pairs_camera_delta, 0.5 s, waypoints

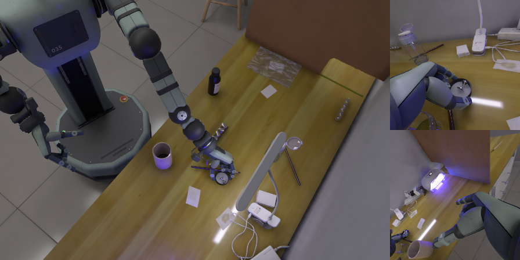R -320 56 816, 90 21 39, -18 98 -10, 61, tips 13 -11 103, 13 89 104, 5 37 63, -9 33 56. L 94 159 1026, 0 90 44, -100 2 -4, 29, tips 14 -9 104, 13 -65 105, 5 -37 58, -8 -34 52. Camera 985, 3 -48 -88

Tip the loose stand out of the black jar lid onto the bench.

R: position x=+0 y=+1 z=+0 rotation rx=-0.1 ry=+0.0 rz=+0.0 grip=+1 thumb thumb_x=+0 thumb_y=+0 thumb_z=+0 index index_x=+1 index_y=+0 index_z=+0 middle middle_x=+0 middle_y=+0 middle_z=+0 ring ring_x=+0 ring_y=+0 ring_z=+0 | L: position x=+0 y=-5 z=-8 rotation rx=+0.2 ry=+0.0 rz=+0.0 grip=-15 thumb thumb_x=-1 thumb_y=-7 thumb_z=-1 index index_x=+0 index_y=+7 index_z=-1 middle middle_x=+0 middle_y=+0 middle_z=-4 ring ring_x=+0 ring_y=+0 ring_z=-3
